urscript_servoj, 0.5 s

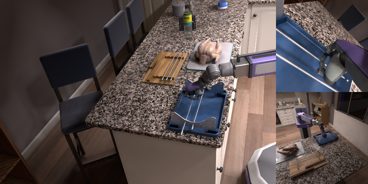R joints -40 89 52 -17 -55 28, 562 390 49, 1 0 -100, 96 29 1, 0, tips 18 39 104, 20 53 102, 7 33 73, -8 29 67, -16 30 59. Torso joints 672. Base. Camera -77 1456 1072, 57 -57 -59, -77 -62 -16
servoj([-0.6955, 1.5460, 0.052, -0.2914, -0.9528, 0.4934])
rq_move(255)
set_thumb([0.018, 0.039, 0.104])
set_index([0.020, 0.053, 0.102])
set_middle([0.007, 0.033, 0.073])
set_ring([-0.008, 0.029, 0.067])
set_little([-0.016, 0.030, 0.059])
set_torso([0.672])
set_base([0.000, 0.000, 0.0000])

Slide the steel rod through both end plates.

servoj([-0.6477, 1.5430, 0.042, -0.2582, -0.9327, 0.4388])
set_thumb([0.018, 0.042, 0.102])
set_index([0.021, 0.051, 0.101])
set_ring([-0.008, 0.029, 0.065])
set_little([-0.016, 0.031, 0.060])
set_base([0.000, 0.000, 0.0001])
